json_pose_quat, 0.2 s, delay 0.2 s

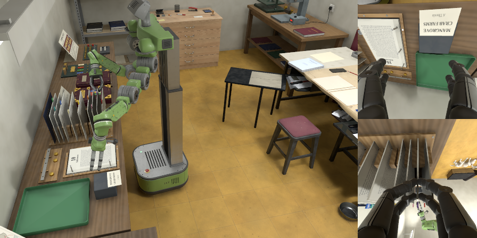R 412 0 200, 7 70 -71, -99 10 0, 0, tips 18 -6 147, 18 8 147, -18 8 147, -18 -9 147. L 484 700 200, 28 -19 -94, 13 98 -16, 126, tips 18 74 147, 18 -74 147, -18 -74 147, -18 74 147. Base. Camera 402 1860 1208, -24 -77 -58, -95 31 -1
{"right": {"position": [0.412, 0.000, 0.200], "rotation": [0.283, -0.620, 0.686, 0.257], "gripper": 0.000, "thumb": [0.018, -0.006, 0.147], "index": [0.018, 0.008, 0.147], "middle": [-0.018, 0.008, 0.147], "ring": [-0.018, -0.009, 0.147]}, "left": {"position": [0.484, 0.700, 0.200], "rotation": [0.146, 0.052, 0.984, -0.088], "gripper": 0.126, "thumb": [0.018, 0.074, 0.147], "index": [0.018, -0.074, 0.147], "middle": [-0.018, -0.074, 0.147], "ring": [-0.018, 0.074, 0.147]}, "base": [0.000, 0.000, 0.000]}

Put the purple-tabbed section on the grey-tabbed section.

{"right": {"position": [0.409, -0.030, 0.201], "rotation": [0.284, -0.619, 0.686, 0.257], "thumb": [0.018, -0.003, 0.145], "index": [0.018, 0.004, 0.145], "middle": [-0.018, 0.002, 0.145], "ring": [-0.018, -0.002, 0.145]}}
